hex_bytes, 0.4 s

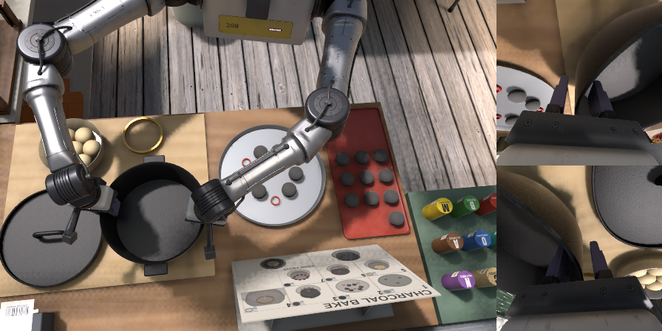R -302 958 256, 17 99 -2, -98 17 10, 36. L -56 958 231, -17 99 2, -98 -17 10, 36. Base. Camera 1075, 6 93 37, 100 -6 0

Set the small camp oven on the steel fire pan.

8007FE800800800800FFF800800800800800800FFB800800800
